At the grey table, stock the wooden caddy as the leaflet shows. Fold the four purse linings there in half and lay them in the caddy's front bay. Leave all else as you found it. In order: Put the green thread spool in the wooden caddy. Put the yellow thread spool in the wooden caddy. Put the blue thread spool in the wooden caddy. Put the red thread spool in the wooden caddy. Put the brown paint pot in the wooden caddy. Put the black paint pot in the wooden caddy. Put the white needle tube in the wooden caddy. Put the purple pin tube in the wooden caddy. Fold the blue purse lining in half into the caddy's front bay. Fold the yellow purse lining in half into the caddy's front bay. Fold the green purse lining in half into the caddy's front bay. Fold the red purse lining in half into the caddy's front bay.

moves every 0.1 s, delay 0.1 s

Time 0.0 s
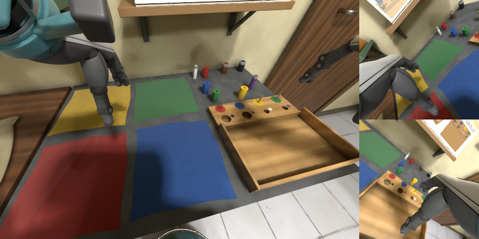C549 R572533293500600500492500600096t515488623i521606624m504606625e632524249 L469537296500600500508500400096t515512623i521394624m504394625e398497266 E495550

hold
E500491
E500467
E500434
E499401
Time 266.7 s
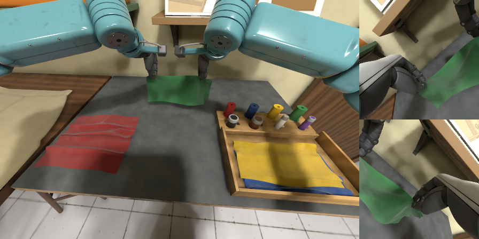C546 R521547349502598521508479598000t516540624i522554625m504553624e584521285 L477547352502598521493521402000t516460624i521446625m504447624e407516289 E504546

R499481482497500500500 L499481482496500500500e498488495
R499482482496500500500e500486496 L499482482496500501500e498490497
R499484485496500500500 L499484485496500501500
R498487488497500500500 L499487488497500500500
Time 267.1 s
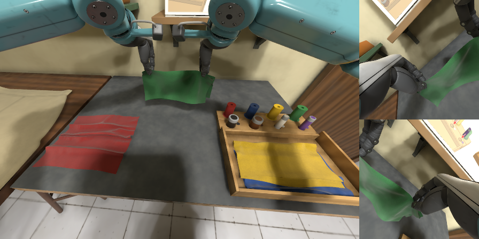C546 R520539341501599516508484598000t516540624i522554625m504553624e584516284 L477539344501599516493516402000t516460624i521446625m504447624e406511287 E504546

R499494493 L500493494498500500500
R500498498499500500500
L500500500
hold
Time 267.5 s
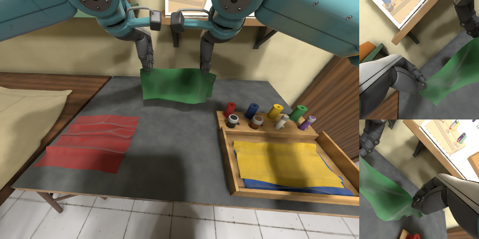C546 R520537339501599514508486599000t516540624i522554625m504553624e584513283 L477537342501599514493514401000t516460624i521446625m504447624e407509287 E504546

hold
hold
hold
hold
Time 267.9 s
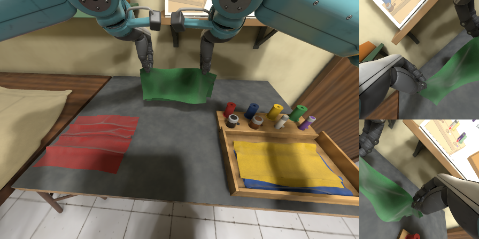C546 R520537339501599514508486599000t516540624i522554625m504553624e584513283 L476537342501599514493514401000t516460624i521446625m504447624e406509287 E504546

hold
hold
hold
hold
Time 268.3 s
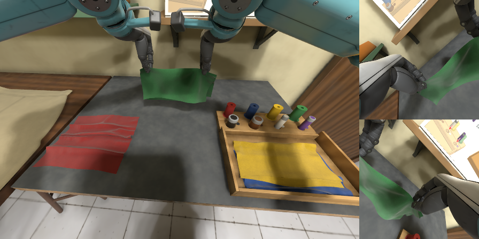C546 R520537339501599514508486599000t516540624i522554625m504553624e584513283 L476537342501599514493514401000t516460624i521446625m504447624e406509287 E504546

hold
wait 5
R502495497 L502495497
R505489493 L505490493
R509487490 L509487490
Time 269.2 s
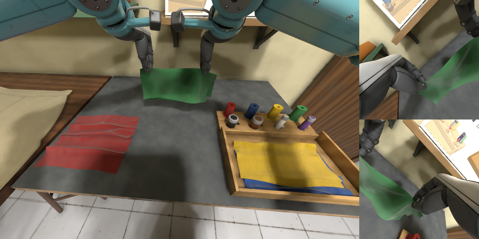C546 R520536338502599514508486599000t516540624i522554625m504553624e584513283 L477536342501599514493514401000t516460624i521446625m504447624e407509286 E504546

R513488489500500501500 L512488488
R517492488 L515492488
R519495487 L519495487
R522498487 L522497487
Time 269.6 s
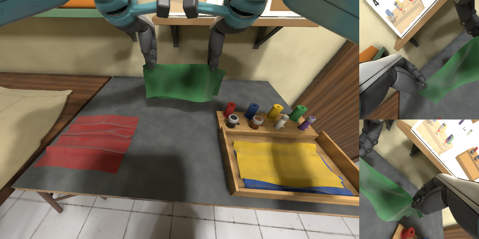C546 R524532334501599514508486599000t516540624i522554625m504553624e589511281 L481532338501599514493514401000t516460624i521446625m504447624e410506287 E504546

R524499487 L524499487e518491503
R522499489e522501488 L522500489
R517499492 L518500492
R509499496 L510499496
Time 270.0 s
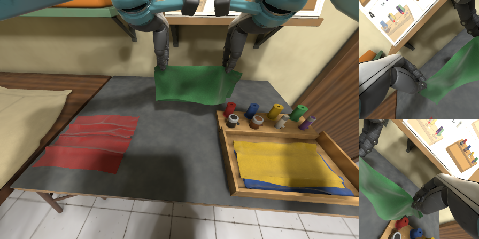C546 R535531328501599514508486599000t516540624i522554625m504553624e598512276 L491531332501599514493514401000t516460624i521446625m504447624e417502288 E504546

R503501499 L503500499
hold
R500500500
hold
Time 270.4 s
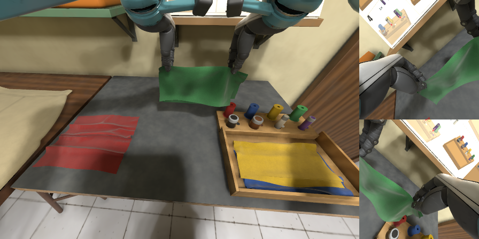C546 R537531327501599514508486599000t516540624i522554625m504553624e600512275 L493531331501599514493514401000t516460624i521446625m504447624e419502288 E504546

hold
hold
hold
hold
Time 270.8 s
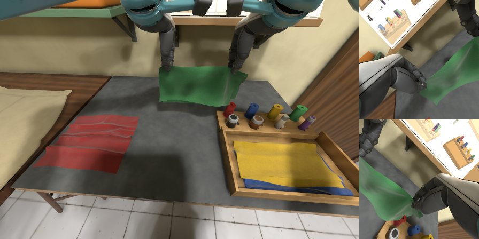C546 R537531327501599514508486599000t516540624i522554625m504553624e600512275 L493531331501599514493514401000t516460624i521446625m504447624e419502289 E504546

hold
hold
B498497500
B493491500
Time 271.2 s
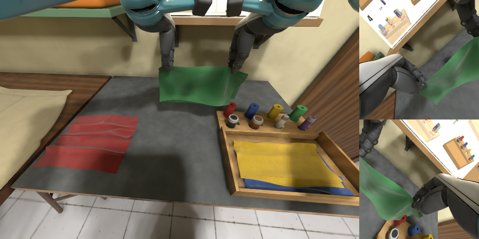C546 R537531327501599514508486599000t516540624i522554625m504553624e600512275 L493531331501599514493514401000t516460624i521446625m504447624e419502289 E504546

B486483500
B479474499
B473466499
B468459499
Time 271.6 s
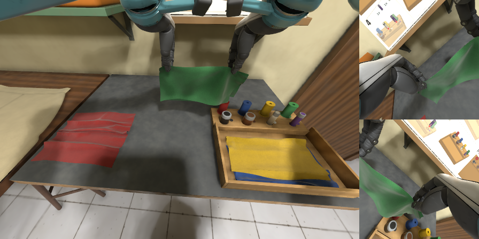C546 R537531327501599513508487599000t516540624i522554625m504553624e601512275 L493531331502599514493514401000t516460624i521446625m504447624e420502288 E504546

B464454499
B461451499
B460449499
B460449499
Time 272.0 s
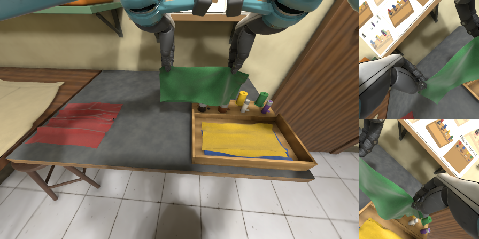C546 R537531327501599514508486599000t516540624i522554625m504553624e600512275 L493531331501599514493514401000t516460624i521446625m504447624e419502288 E504546

B462451498
R500500500 B464455498
B468460499
B473466500
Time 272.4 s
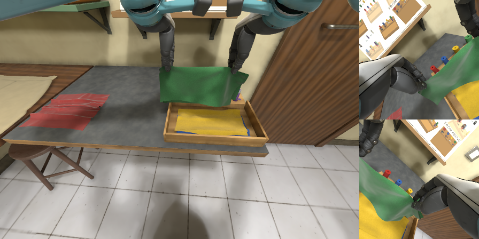C546 R537531327501599514508486599000t516540624i522554625m504553624e600512275 L493531331501599514493514401000t516460624i521446625m504447624e419502289 E504546

B479473500
B486482499
B493491499
hold
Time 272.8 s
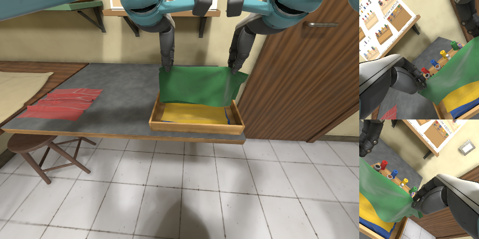C545 R537531327501599514508486599000t516540624i522554625m504553624e600512275 L493531331501599514493514401000t516460624i521446625m504447624e419502289 E504546

hold
hold
hold
hold
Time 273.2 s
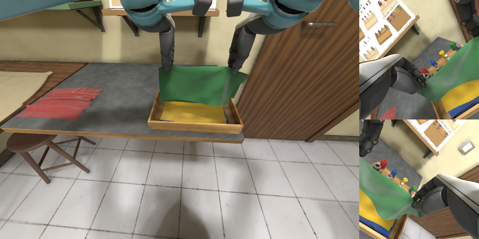C546 R537531327501599514508486599000t516540624i522554625m504553624e600512275 L493531331501599514493514401000t516460624i521446625m504447624e419502288 E504546

hold
hold
hold
hold
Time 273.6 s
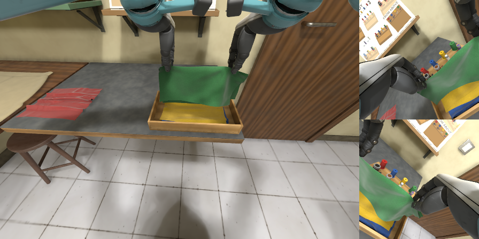C546 R537531327501599514508486599000t516540624i522554625m504553624e600512275 L493531331501599514493514401000t516460624i521446625m504447624e419502289 E504546

hold
hold
hold
hold
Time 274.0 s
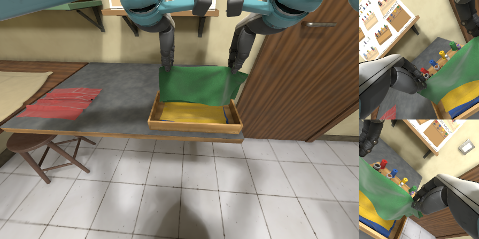C546 R537531327501599514508486599000t516540624i522554625m504553624e600512275 L493531331501599514493514401000t516460624i521446625m504447624e419502289 E504546

hold
hold
hold
hold
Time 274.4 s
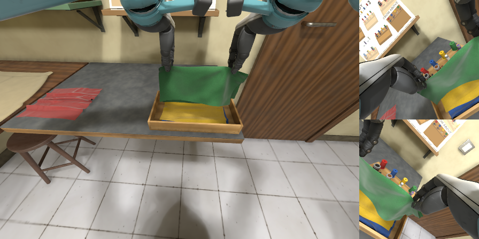C546 R537531327501599514508486599000t516540624i522554625m504553624e600512275 L493531331501599514493514401000t516460624i521446625m504447624e419502289 E504546

hold
R499505499499500500500 L499505498499500500500
R498510497497499500500 L498510496497500500500
R497515496496499500500 L497514495496499501500
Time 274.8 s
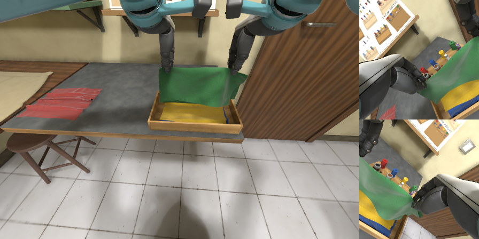C546 R537531327501599513508487599000t516540624i522554625m504553624e600513275 L493531330501599513493513401000t516460624i521446625m504447624e419502289 E504546

R497516496496499500500 L497516495496499501500
R498517496496499500500 L498517495496500500500
R499516496496500500500 L498516496496500500500
R500515496497500500500 L499515497497500500500
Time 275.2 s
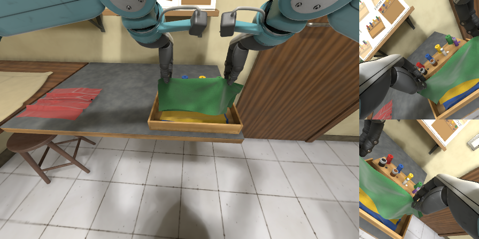C546 R536539325501600507506493600000t516540624i522554625m504553624e600515276 L492539328501600507493507400000t516460624i521446625m504447624e418505290 E504546

R500515497497500501500 L500515498497500501500
R500515500497500501500 L500515500497500501500
R500515502496500500500 L500515502496500500500
R500514504496500500500 L500515504496500500500
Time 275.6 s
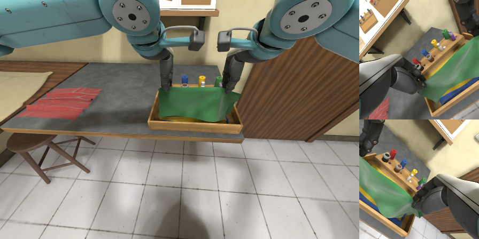C546 R536545324500600502507498600000t516540624i522554625m504553624e601519276 L492545327500600502493502400000t516460624i521446625m504447624e418508291 E504546

R500514506496500500500 L500513506496500500500
R501513509496500500500 L501512508497500500500
R501512511497500500500 L501512510497500500500e503503502
R501511511498500500500 L501511512497500500500
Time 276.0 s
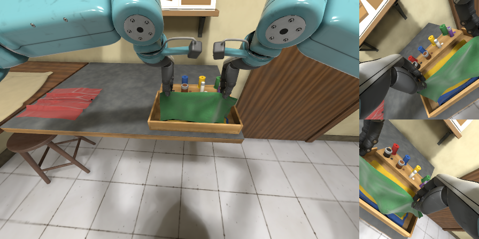C546 R536550326500600497506503600000t516540624i522554625m504553624e600522278 L492550329500600497493497400000t516460624i521446625m504447624e418511292 E504546

R501511511498500500500 L501511512498500500500
R500510512 L500511511498500500500
R500510511499500501500 L500511511
R501509509e499501501 L501508509
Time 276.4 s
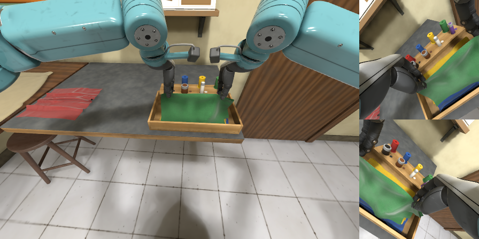C546 R536555332500600494507506600000t516540624i522554625m504553624e599524279 L492555334500600493494493400000t516460624i521446625m504447624e420513293 E504546

R501506507 L501506507
R500502504
R500501501 L500501501
hold
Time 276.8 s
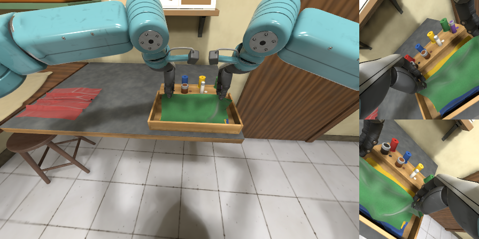C546 R536557334499600493506507600000t516540624i522554625m504553624e599524279 L492557337500600493493493400000t516460624i521446625m504447624e421515294 E504546

hold
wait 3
L499499500
hold
hold
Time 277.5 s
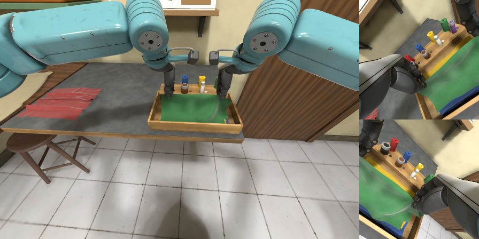C546 R537557334499600493506507600000t516540624i522554625m504553624e599525279 L492557337500600493494493400000t516460624i521446625m504447624e420515294 E504546

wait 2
R500502503 L500502503
R500503507500500499500 L500504507
R500506510 L500507509
R500507511 L500507510
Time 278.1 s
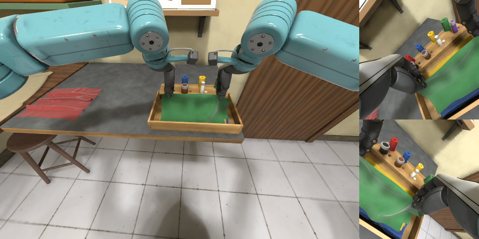C546 R537558336500600493507507600000t516540624i522554625m504553624e598525279 L492558338500600493494493400000t516460624i521446625m504447624e421515294 E504546

R501507512501500500500 L501508511501500500500
R501507512502500500500 L501508511502500500500
R501508511502500500500 L501509510502500500500
R500508510502500500500 L501508509502500500500
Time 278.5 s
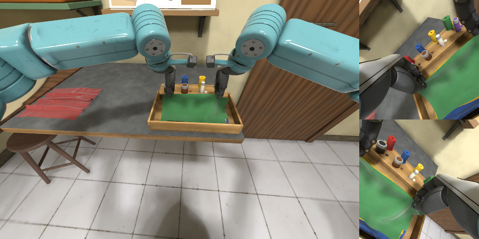C546 R537561341500600495507505600000t516540624i522554625m504553624e597527280 L492561343500600495494495400000t516460624i521446625m504447624e422518295 E504546

R501508510502500500500 L501509509502500500500
R501508510503500500500 L500509510503500500500
R501509510503500500500 L500509509503500500500
R501510510503500499500 L501509509504500500500
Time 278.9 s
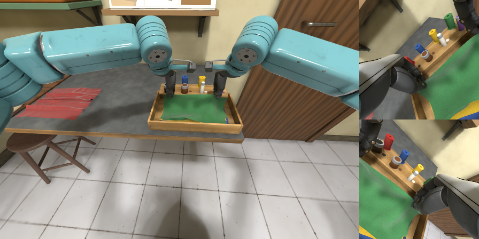C546 R537565345500600498506502600000t516540624i522554625m504553624e596529281 L493565347500600498494498400000t516460624i521446625m504447624e423520296 E504546

R501510510504500499500 L501510508504500500500
R500510509504500500500 L501510508504500500500
R500510508504500500500 L500509508504500499500e499503500
R501510508504500500500 L500510509504500499500
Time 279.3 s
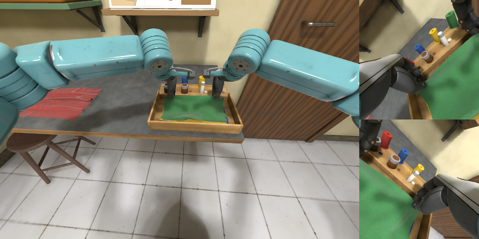C546 R538569349501600503507497600000t516540624i522554625m504553624e596531282 L493569351500600503493503400000t516460624i521446625m504447624e423522296 E504546

R501510508504499500500 L500510508504500500500
R501511507504500500500 L501511507503500500500
R501510506503500500500 L501509505503500500500
R500507504502500500500 L500507503
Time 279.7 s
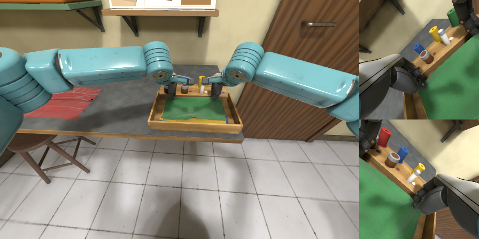C546 R538574353501600509506491599000t516540624i522554625m504553624e596535282 L493574354500600508494508401000t516460624i521446625m504447624e423525297 E504546

R500504502 L500504501
R500502500501500500500
hold
L500500500
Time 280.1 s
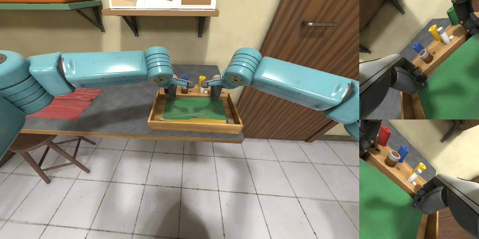C546 R538575354501599510506490599000t516540624i522554625m504553624e596536281 L493575355500600510493510401000t516460624i521446625m504447624e424526297 E504546

hold
R500497499499500500500 L500497499
R500492496498500500500 L500491497498500500500
R499486493496500500500 L499485495497500499500
R499483491496500500500 L499482493496500500500
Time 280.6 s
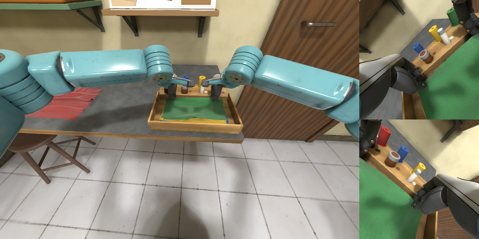C546 R538574353501600509506491599000t516540624i522554625m504553624e596535281 L493574354500600509493509401000t516460624i521446625m504447624e423525297 E504546

R499481490495500501500e500486500 L499480492496500500500
R499482488495500501500 L500480490496500500500e501486498
R499482487496501500500 L499481489496500500500
R499482486496500500500 L499481487496500500500
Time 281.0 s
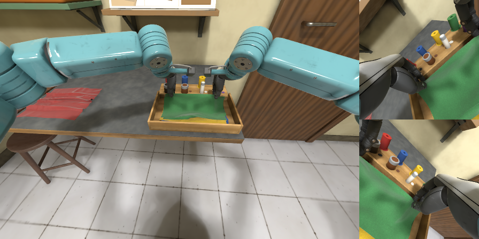C546 R537566348500600502506498600000t516540624i522554625m504553624e596530281 L493566351501600503494503400000t516460624i521446625m504447624e423521296 E504546

R499483486496500500500 L499482486496500500500
R499484486497500500500 L499483486496500501500
R499484485498500500500 L499483486
R499484485 L499483485
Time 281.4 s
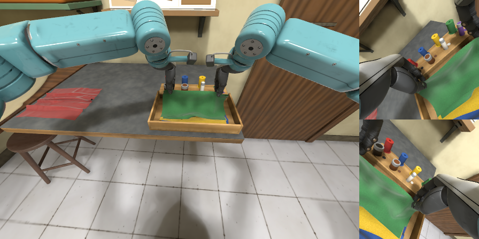C546 R537560343500600498506502600000t516540624i522554625m504553624e597526281 L493559346501600498494498400000t516460624i521446625m504447624e422516295 E504546

R499483485499500500500 L499483485
R499484485 L499483485
R499485484 L499484484
R498485484 L499484484e497488495
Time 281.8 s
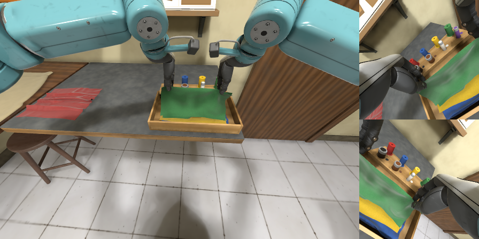C546 R537552336500600496506504600000t516540624i522554625m504553624e598523279 L492551339500600497493497400000t516460624i521446625m504447624e421513293 E504546

R498485484 L499485483e498488495
R499486483 L499486483e497489495
R499486482501500500500 L499487482500500500500
R499488482502500500500 L499487482501500500500
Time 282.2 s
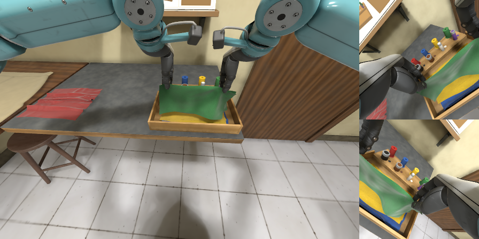C546 R536546329500600496506504600000t516540624i522554625m504553624e599520278 L492545332500600497494497400000t516460624i521446625m504447624e419508292 E504546

R499489483502500500500 L499488483502500500500
R499491485 L499491486502500500500
R499495491501500500500 L499495491
L500498496500500500500
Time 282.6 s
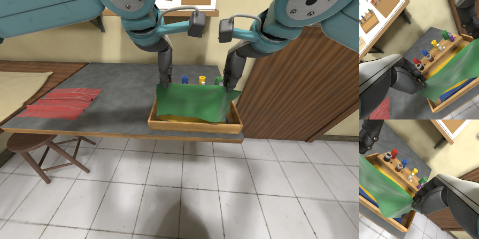C546 R535542322500600499506501600000t516540624i522554625m504553624e600517277 L491540325500600500494500400000t516460624i521446625m504447624e418505290 E504546

R500500499
hold
L500500500
hold
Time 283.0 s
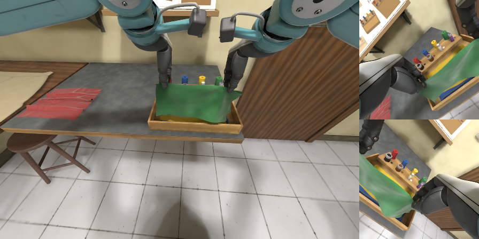C546 R535541321500600500507500600000t516540624i522554625m504553624e600517276 L491539324500600500494500400000t516460624i521446625m504447624e418505289 E504546

hold
hold
hold
hold
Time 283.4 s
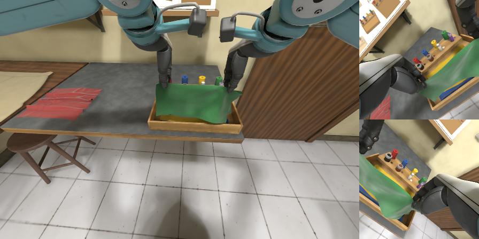C546 R535541321500600500506500600000t516540624i522554625m504553624e600517276 L491539324500600500494500400000t516460624i521446625m504447624e418505289 E504546

hold
hold
hold
hold
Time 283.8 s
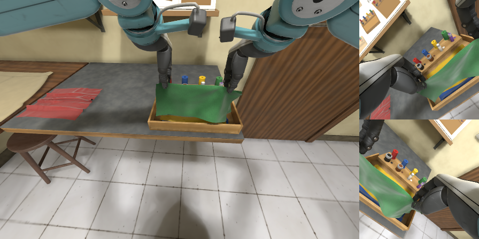C546 R535541321500600500506500600000t516540624i522554625m504553624e600517276 L491540324500600500494500400000t516460624i521446625m504447624e418505289 E504546

hold
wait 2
R501503500 L501503499
R502507500e503500498 L502507499
R502511499 L503511498
